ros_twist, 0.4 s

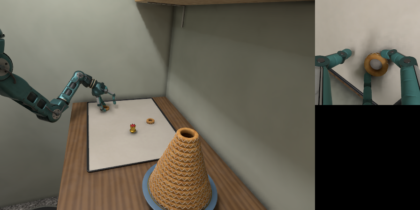R 603 106 32, 32 -20 -93, -78 50 -37, 72, tips 0 -48 153, 36 21 155, -37 21 155. Base. Camera -3 -859 583, 68 60 -43, 68 -73 7

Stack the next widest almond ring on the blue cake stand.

twist: {linear: {x: -0.001, y: -0.001, z: 0.012}, angular: {x: 0.00, y: 0.00, z: 0.00}}
gripper: {position: 0.054}
thumb: {thumb_x: 0.000, thumb_y: 0.000, thumb_z: 0.000}
index: {index_x: -0.014, index_y: -0.007, index_z: -0.002}
middle: {middle_x: 0.014, middle_y: -0.007, middle_z: -0.002}
cmd_vel: {linear: {x: 0.000, y: 0.000}, angular: {z: 0.000}}
